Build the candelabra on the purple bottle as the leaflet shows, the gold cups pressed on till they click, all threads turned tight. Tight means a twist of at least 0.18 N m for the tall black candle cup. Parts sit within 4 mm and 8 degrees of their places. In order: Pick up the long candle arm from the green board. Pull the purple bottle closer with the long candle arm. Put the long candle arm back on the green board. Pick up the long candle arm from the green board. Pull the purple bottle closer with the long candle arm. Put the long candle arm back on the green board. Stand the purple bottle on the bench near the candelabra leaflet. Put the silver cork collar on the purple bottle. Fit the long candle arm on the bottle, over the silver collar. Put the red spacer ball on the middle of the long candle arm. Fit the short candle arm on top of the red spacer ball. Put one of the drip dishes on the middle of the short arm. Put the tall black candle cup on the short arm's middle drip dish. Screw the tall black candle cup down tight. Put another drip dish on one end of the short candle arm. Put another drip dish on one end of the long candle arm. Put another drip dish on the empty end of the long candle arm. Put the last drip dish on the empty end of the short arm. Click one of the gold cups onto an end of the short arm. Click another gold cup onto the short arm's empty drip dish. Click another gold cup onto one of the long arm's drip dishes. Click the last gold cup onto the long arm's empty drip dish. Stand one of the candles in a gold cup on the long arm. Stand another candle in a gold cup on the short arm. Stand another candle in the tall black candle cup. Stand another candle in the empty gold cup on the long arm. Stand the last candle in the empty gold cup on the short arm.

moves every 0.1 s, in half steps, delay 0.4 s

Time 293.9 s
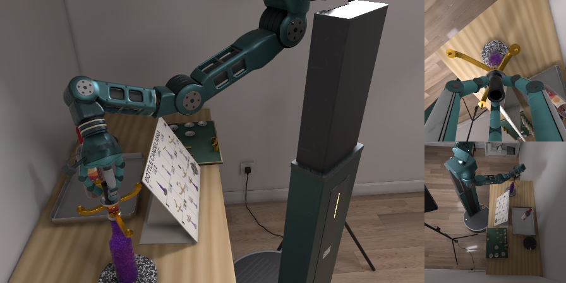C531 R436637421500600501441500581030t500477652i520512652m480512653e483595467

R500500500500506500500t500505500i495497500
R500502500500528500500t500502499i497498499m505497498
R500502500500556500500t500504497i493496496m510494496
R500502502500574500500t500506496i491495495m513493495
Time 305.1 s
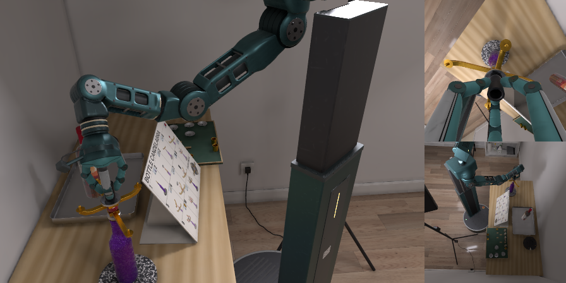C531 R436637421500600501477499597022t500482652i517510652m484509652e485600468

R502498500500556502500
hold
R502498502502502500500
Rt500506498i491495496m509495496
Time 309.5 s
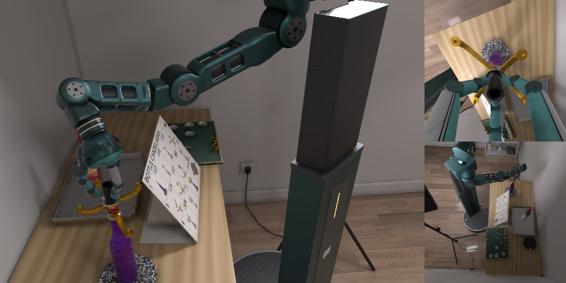C531 R436637422501600500423500564028t500477653i520511652m481511653e480587466

R498500500500556500500t500507496i490494495m511494494
R500500500500580500500t500506497i493496497m509495496
R500500500500596500500t500506497i493496497m510494495
R500500500500608502500t500507497i492496497m511494495
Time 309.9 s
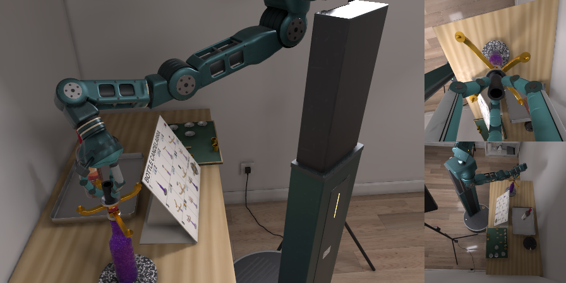C531 R437637422500600500421500562024t500481653i519511652m483510653e479583465

R502500500500614502500t500508496i491495496m512493494
R502500502500616500500
R500500502500614500500
R500500502500610500500t500507498i493496497m509495496
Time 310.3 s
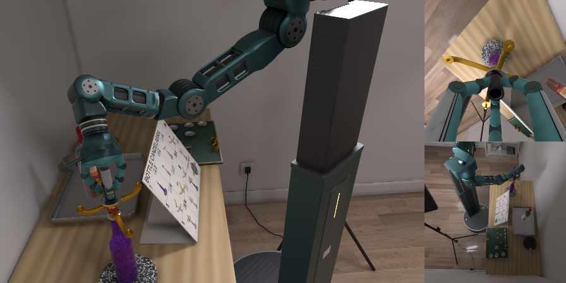C531 R436637422501600501469500595022t500481652i517510652m484509652e484598468

R502498502500572502500t500503499i497499499m503498498
R502498502500524502500t500499500i501500500m499500500
R500500502502462500500i501501500
R500500502502414498500t500499500i502501500m499501500
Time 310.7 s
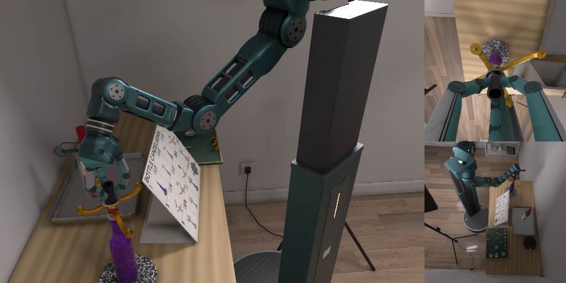C531 R436637421501600500549499587022t500481652i517510652m484509652e492610469

R500500502500388498500t500499500m499501500
R500500502498382500500
R500500500498382500500t500500499i499500500
R500498498498384498500
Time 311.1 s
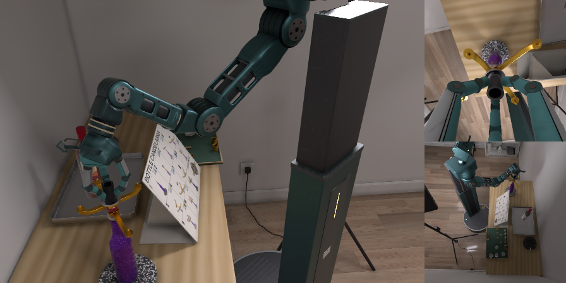C531 R436637422500600501551499586025t500479652i519511652m483510653e494612468

R502498498500398498500
R500498500500412498500m498501500
R500500500500424498500t500500501i499499501m502499500
R500498500498452498500t500503501i501500500m505497500
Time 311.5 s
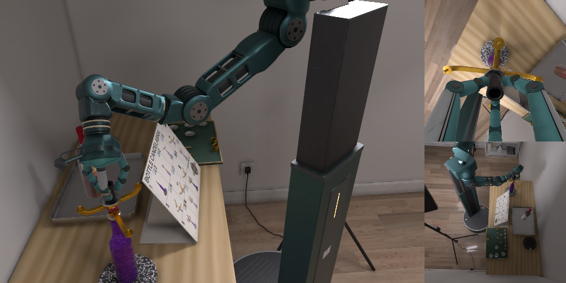C531 R436637422500600501472499596027t500478652i520511652m482510653e487603469

R502498500m505497500
R502500500500500500500t500505500m500500499
R500500500500508500500t500502499i498499499m503498498
R500500500500534500500t500504498i493496498m508495496
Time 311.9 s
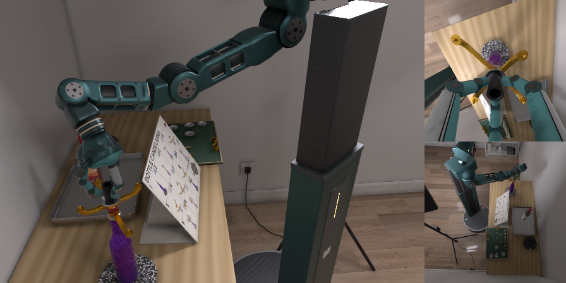C531 R436637422500600501422500563026t500478652i519511653m482510653e480586466

R498500500500564502500t500505497i491495497m511494495
R500500500500586502500t500506497
R500500500500600500500t500507497i492496497m511494495
R500500500500610500500t500508496i491495496m512493494
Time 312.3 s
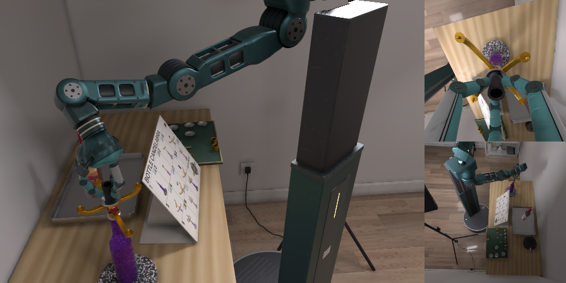C531 R437637422501600500423500563024t500481653i519511652m483510653e479583465

R500500500500614500500
R502500502500614500500
R502500502500616500500m512493494
R500500502500602502500
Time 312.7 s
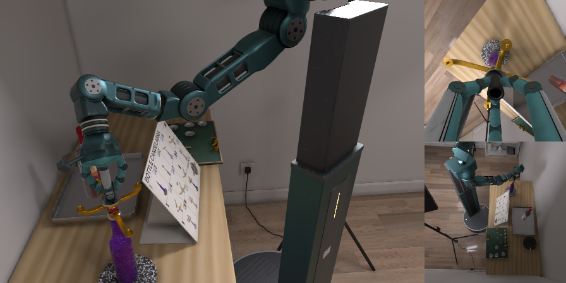C531 R436637422500600501476500597022t500481652i517510652m484509653e485600469

R502500502500560502500
R502498502
Rt500507497i492496496m510493495
R500498502502500500500t500508497i491495496m511493495
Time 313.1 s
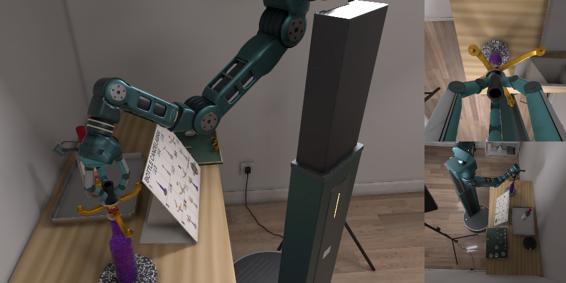C531 R436637421501600500554500584022t500481652i517510652m484509652e493611469

Rt500506498i493496497m509494496
Rm509493496
Rt500504498i495497498m506496497
R500500502500498500500t500501499i499499499m501499499
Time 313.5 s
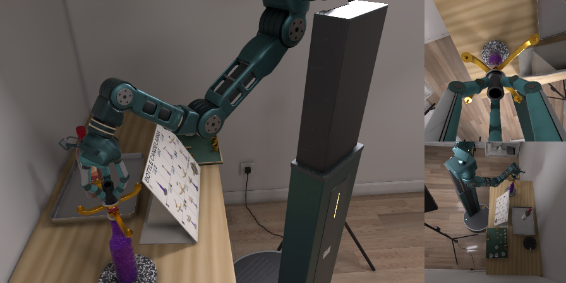C531 R436637421500600500567500574022t500481652i517510652m484509652e495612467

R500500502500484500500t500499500i501500500m499500500
R502500502500442498500t500499500i501501500m499501500
R502500502500404498500t500498500i502501500m499501500
R500500502498386498500m498501500
R498500500498384498500
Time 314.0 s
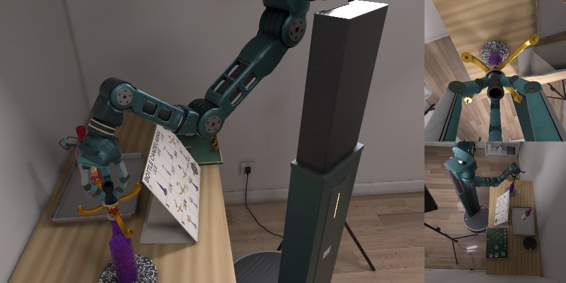C531 R436637421500600501567500574023t500480652i518510652m484509653e495612467

R500498500498384498500i499500500
R500498498498388498500
R500498498498402500500m498501500
R500498498500416500500
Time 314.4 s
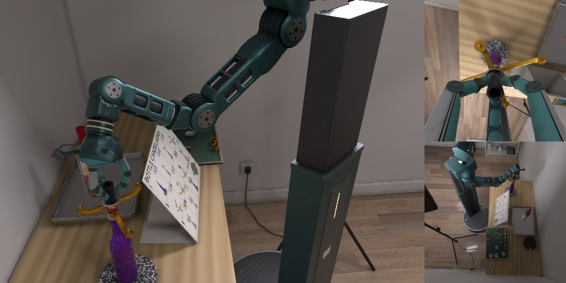C531 R437637422500600501517499599027t500478652i520511652m482510653e490608469

R500500500500432500500t500504500i497499500m505497499
R502498500500462498500i496498500
Rt500505500
R502500500500502500500t500501499i498499499m502499499
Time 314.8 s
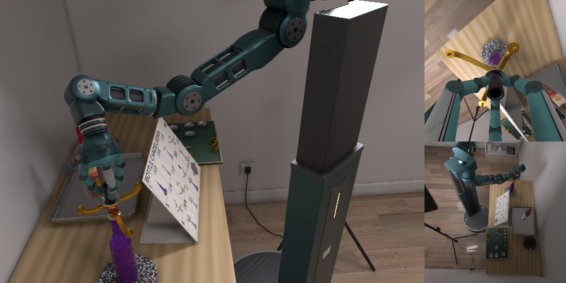C531 R436637422500600501442500582028t500478652i519511652m481511653e482594467

R500500500500514500500t500504498i494496497m506496497
R500500500500542500500t500507496i489494494m511494494
R500500500500570500500t500508496i489493494m512494494
R502500502500590502500i490494495
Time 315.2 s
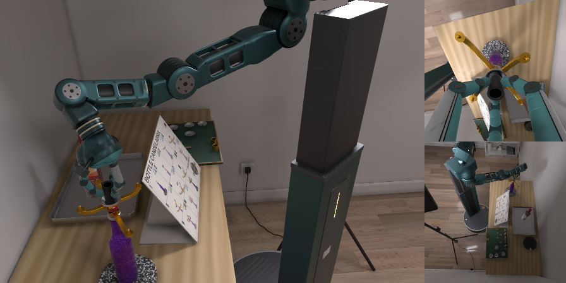C531 R436637422501600501420500560024t500481653i518510653m483510653e479582465

R502500502500604502500t500507497
R502500502500612502500
R502498502500614500500
R502498502500616500500
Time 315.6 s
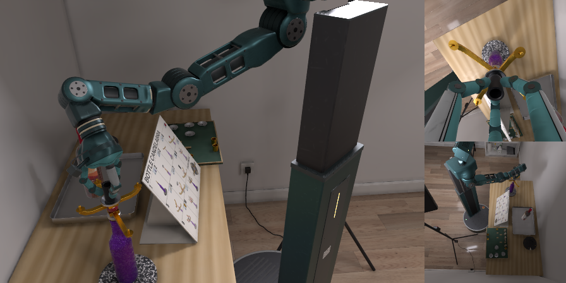C531 R436637422501600501439500580022t500481652i517510652m484509652e482592467

R502500502500616500500
R502498502500590502500t500504499i495497498m505497498
R502498502502544502500t500499500i500500501m501500500
R502500502502486502500i501500500m499500500
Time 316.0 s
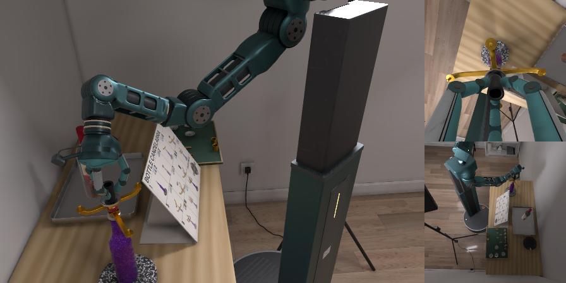C531 R436637422501600501512499599022t500481652i517510652m484509652e489607469

R502500502502432500500t500499500i501501500m499501500
R500500502502398500500t500499499i501501499m498501499
R498500500500384498500t500500499
R498500500498384498500m499501500
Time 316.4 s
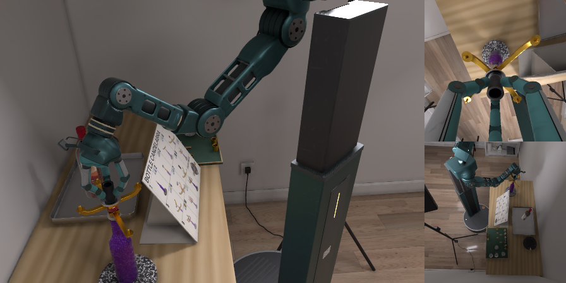C531 R436637422500600500566500575023t500480652i518510652m484509653e495612467

R500498500498384498500
R500498500498392498500
R500498500498406498500m499501500
R498500500500418500500
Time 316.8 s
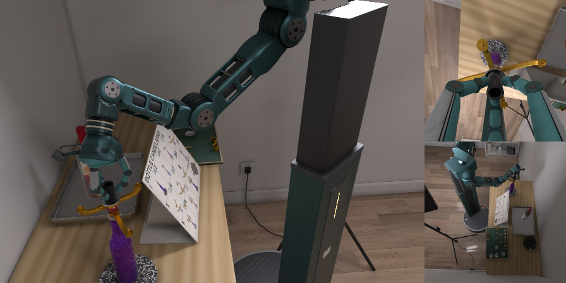C531 R437637422500600501511499599027t500478652i519511652m482510652e489607469

R500498500500440500500t500503501i501500500m504498500
R502498500500472500500m504498500
Rt500503500m504498500
R500500500500504500500t500501500m501499500
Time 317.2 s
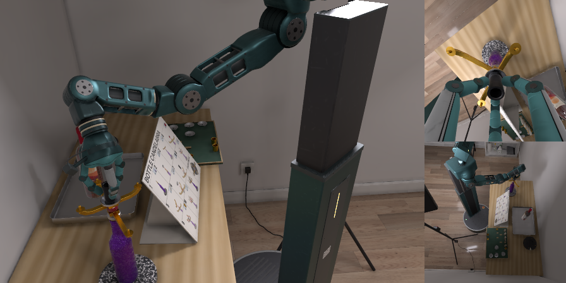C531 R436637422501600500439500579028t500478652i520511652m481511652e482592467

R498500500500522500500t500503498i496497498m505497497
R498500500500552500500
R500502500500578500500t500504499i496498499
R500500500500594502500t500505499i496498499m506497498
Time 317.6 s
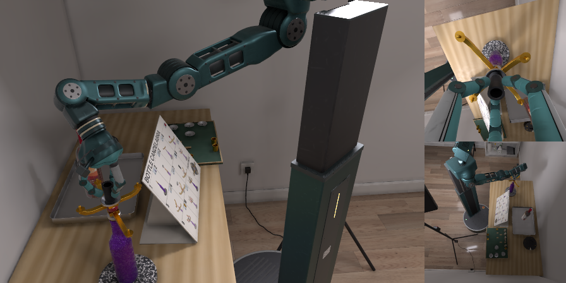C531 R437637422500600501420500560025t500480653i520512652m483510653e479583465

R500500500500606502500t500506498i495497498m507496497
R500500500500614500500t500507497i494497498m508495496
R500500500500616500500i493496497m509495495
R500500502500616500500t500508496i492495496m510494495
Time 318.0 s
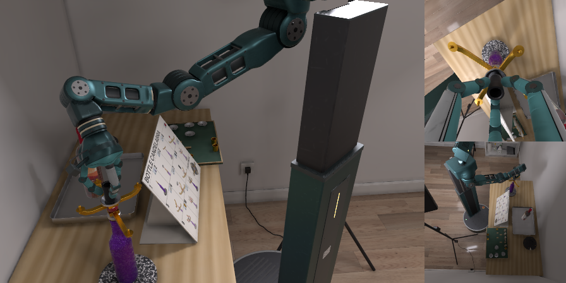C531 R436637422501600501443500582023t500481652i518511651m484509652e482594467

R500500502500612502500t500507497i493496497m509495496
R502500500500578502500t500503499i497498499m504498499
R502500502500530502500t500499500i501500500m499500500
R500500502502468500500t500499500i501501500m499501500
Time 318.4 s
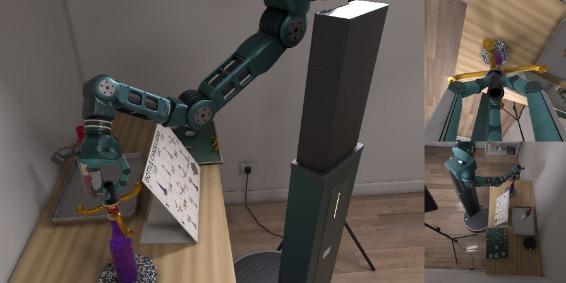C531 R436637421501600501518499598022t500481652i518510651m484509652e490608469

R500500502502416498500t500498500i502501500m498501500
R500500502500390498500
R500500502498384500500i501500500
R500498500498382500500i499499500
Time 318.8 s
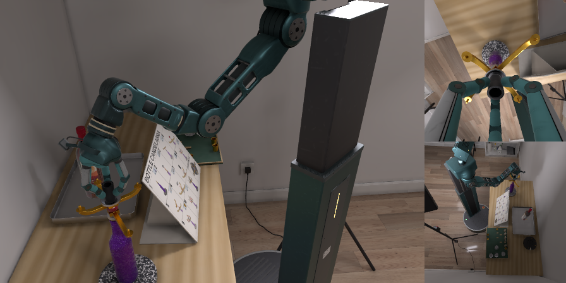C531 R436637421500600500567500575023t500480653i518511652m484509652e495612467

R500498500500384498500i498499500
R500498498500396498500
R500498498498410498500t500499500i499500500m498501500
R500500500498422498500t500502500i501501501m501499500
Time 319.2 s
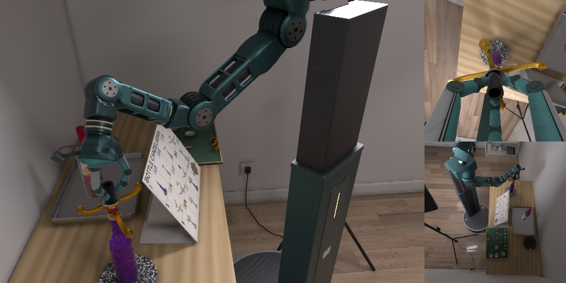C531 R436637422500600501505499600028t500478653i520511652m482510652e489607469

R502498500500448500500t500505500m504498500
R502498500500480500500
R502500500500500500500t500505500m501500500
R500500500500508500500t500503498i496498498m504498497
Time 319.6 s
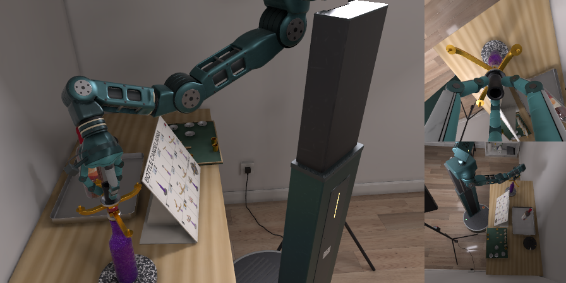C531 R436637422500600501436500577027t500478653i519511652m482511652e481591467

R498502500500530500500t500505496i492495496m509495495
R498502500500562500500t500504497i493496497m508495496
R500500502500584500500t500505498m509495496
R500500502500598500500t500506498i493496498m509495496
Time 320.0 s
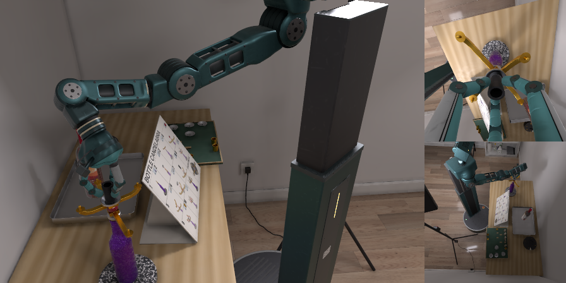C531 R437636422500600500420500560025t500481653i520511653m483510653e479583465

R500500502500608500500t500507497i492496497m510494495
R500500502500614502500t500509496i491495496m511494495
R500500502500616502500
R500500502500616500500
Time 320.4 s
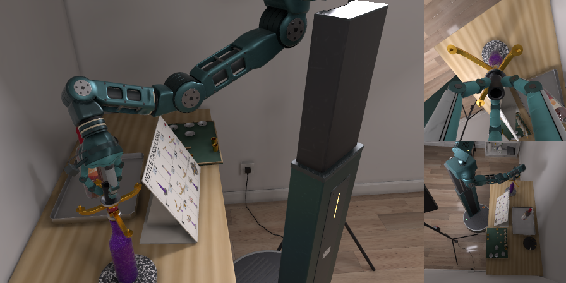C531 R437637422500600501448500585022t500482652i518510652m484509652e483595468

R500500502500604500500
R502498502500566500500
R502498502
hold
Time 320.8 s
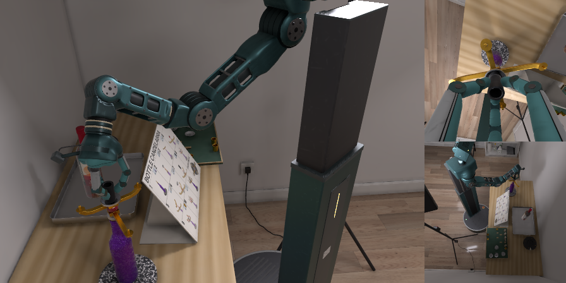C531 R436637421500600500524499597022t500482652i518510652m484509652e491609469

hold
R502498504502498500500t500505498i495497498m506496497
R500498504502490500500t500501499i499499499m502499499
R501500506502450500500t500499500i501500500m499500500
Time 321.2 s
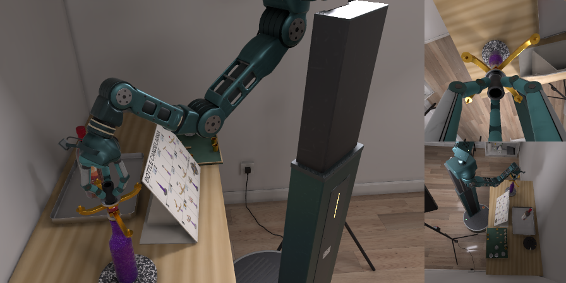C531 R436637421501600500568500574022t500482652i518510652m484509652e495612467

R501500506500410500500t500499500i501501500m499501500
R500500504500386498500t500499500i502501500m499501500
R500500502500382498500i501501500
R500498500498382498500i499500500
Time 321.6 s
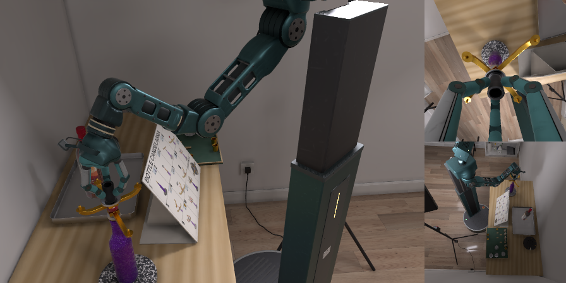C531 R436637421500600501563499577023t500481652i518511652m484509652e495612467

R502498500498384498500t500501499
R502498500498396498500m499500500
R500498500498412498500t500501499
R500498500500426498500i499499501m502499500
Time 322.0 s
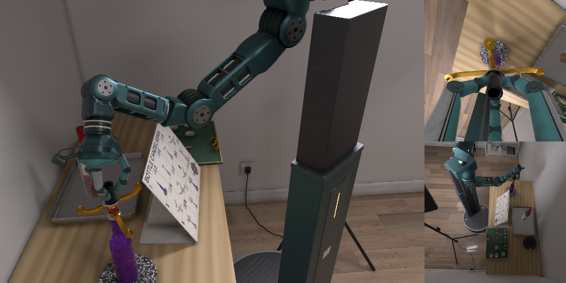C531 R436637422500600502491498600027t500477653i520511652m482510652e488606469

R502498500500456498500t500499500i501500500m504498500
hold
Ri499500500m501500500
R500500500500508500500t500503499i494497498m504498497
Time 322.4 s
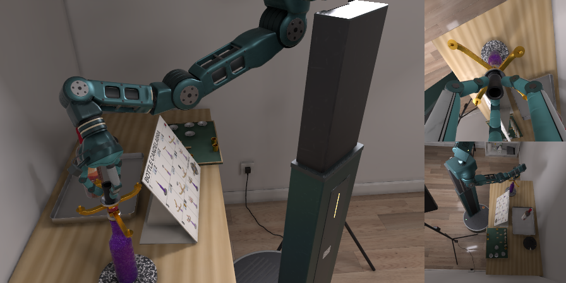C531 R436637422500600500429500570027t500478652i519511652m482510652e481591467

R500500500500538500500t500506498i490494496m508495495
R500500500500568500500t500508497i488493494m511494494
R502500500500586500500i490494495
R502500500500600502500
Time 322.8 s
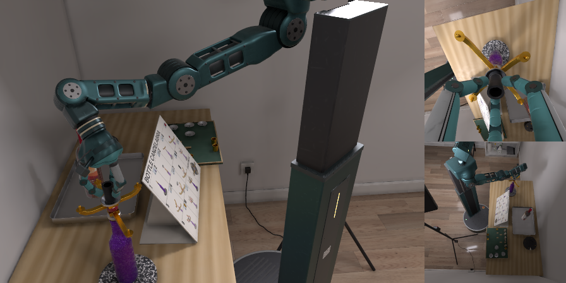C531 R436637422500600500421500561026t500477652i519511652m484509653e479583465

R502500500500612502500
R502500500500616500500
R500500500500616500500
R500500500500614500500
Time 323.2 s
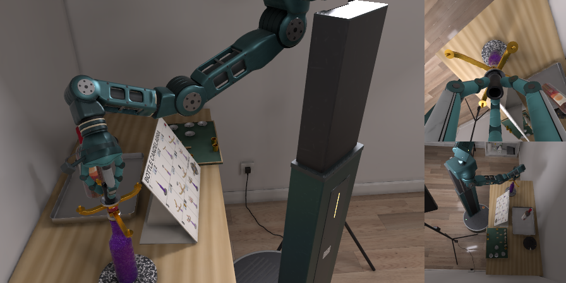C531 R436637422501600501458500591022t500480651i517510652m485509652e483596468

R500498500500598502500
R500498500500556502500
hold
hold
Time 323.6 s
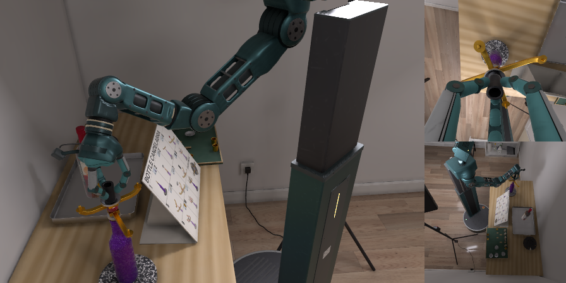C531 R436637422501600500538499592022t500480651i517510652m485509652e491609469

R498498502t500505498i492496496m509495496
R498498502502490500500t500502499i497498498m504498498
R498500502502452500500t500499500i501500500m499500500
R498500502500410500500t500499500
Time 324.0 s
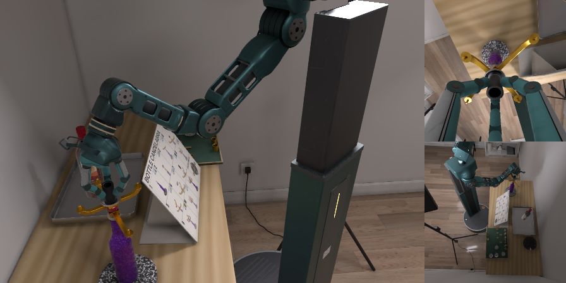C531 R437637422500600500568500574022t500480651i517510652m485509652e495612467

R498500502500388498500t500499500i501500500
R498500502500382498500
R498500500498380498500
R500500500498384498500
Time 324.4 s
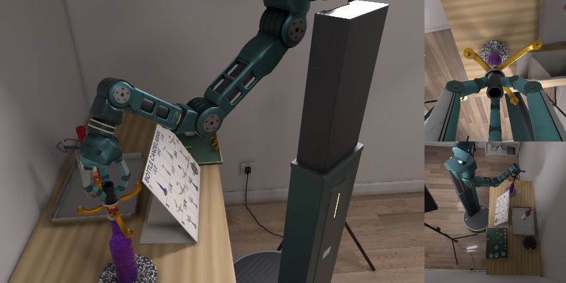C531 R436637422500600501550499587024t500479651i518510652m483510652e494612468

R502498500498398498500
R500498500500414498500t500502499
R500498500500426498500t500500501i500500501m499500500
R502498500500454498500t500498501i497498501
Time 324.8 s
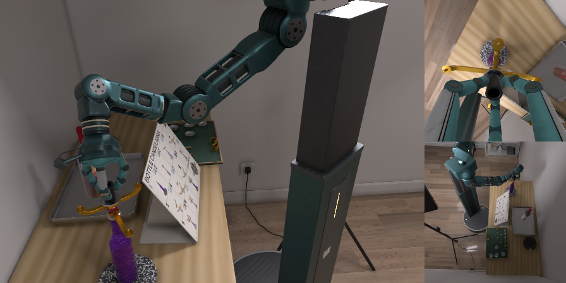C531 R436637422499600501470499595026t500477652i518511652m483510652e486603469

hold
R502500502500500500500i495497500
R502500502500508500500t500505499i494497497m506497498
R500502500500532500500t500511496i487493493m513493494
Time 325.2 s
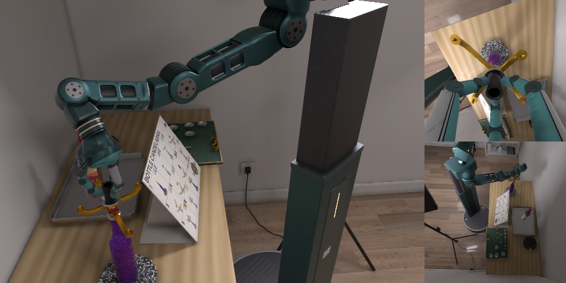C531 R436637422500600501422500563026t500477652i518511652m483510652e480586466

R500502500500562500500t500516493i481489487m518489489
R502500502500582500500t500511495i485491491m515491492
R502500502500598500500t500512495i483490490m516491491
R502500502500608500500t500508497i488493494m511494495
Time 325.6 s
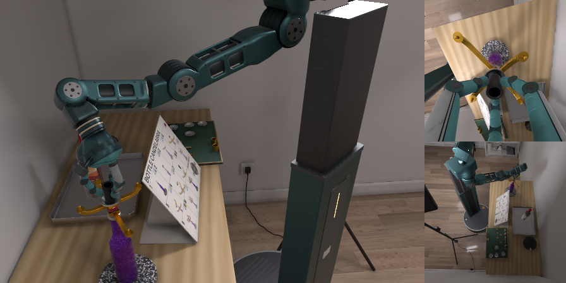C531 R436636422500600500423500564023t500478652i516509653m484509652e479584465

R502498500500614502500t500509496i486492492m513492493
R502498500500616502500i487493493m513493493
R500500500500616502500t500508496i488493493m512493494
R500500500500604500500t500506498i491495496m508495496
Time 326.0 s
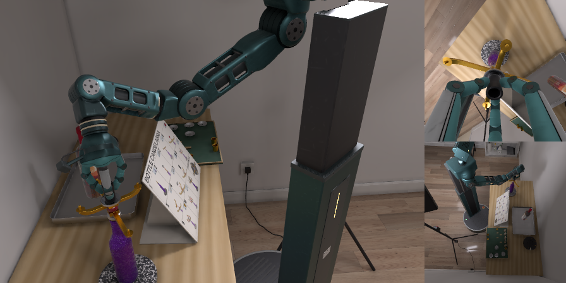C531 R436637422501600501474499596021t500480651i515509652m485509651e484599469

R500498500500564500500t500502500i497499499m503499499
R498498500500512502500t500499500i501500500m499500500
R498500500500452500500t500499500i501501500
R500500500500408500500m500500499
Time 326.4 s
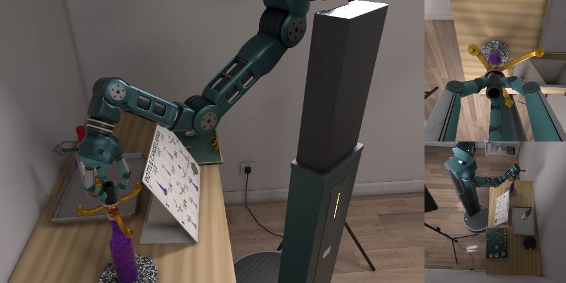C531 R436637422501600501552499585021t500479651i516509652m484509651e492611469

R500500500500386500500
R500500502500382500500
R500500500500382498500t500500499
R500500500498386498500
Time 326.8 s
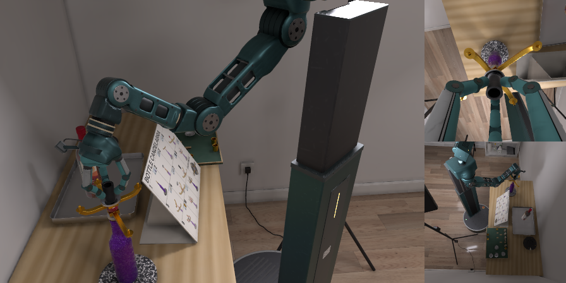C531 R436637422501600501548499588025t500478652i517510653m482510652e494611468

R500498500498400496500
R500498500500416498500
R500498500500430500500t500500501i497498500m500500501
R502500500500456500500t500498501i499500500m502499501
